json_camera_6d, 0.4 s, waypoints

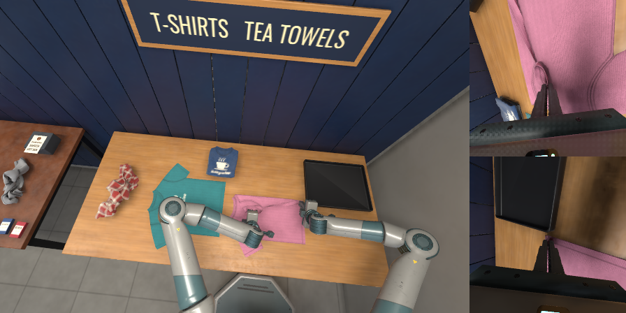R 361 257 1171, 3 -11 99, -10 99 12, 4. L 80 298 1135, 2 -11 99, -10 99 12, 5. Base. Camera 1970, 4 -47 -88
{"right": {"position": [0.361, 0.257, 1.171], "rotation": [0.994, 0.105, -0.014, -0.103, 0.988, 0.117], "gripper": 0.004}, "left": {"position": [0.080, 0.298, 1.135], "rotation": [0.995, 0.099, -0.009, -0.097, 0.989, 0.115], "gripper": 0.005}, "base": [0.000, 0.000, 0.000]}

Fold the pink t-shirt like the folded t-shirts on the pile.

{"right": {"position": [0.361, 0.258, 1.171], "rotation": [0.994, 0.106, -0.014, -0.103, 0.987, 0.122], "gripper": 0.015}, "left": {"position": [0.079, 0.298, 1.135], "rotation": [0.995, 0.099, -0.008, -0.097, 0.989, 0.116], "gripper": 0.016}, "base": [0.000, 0.000, 0.000]}
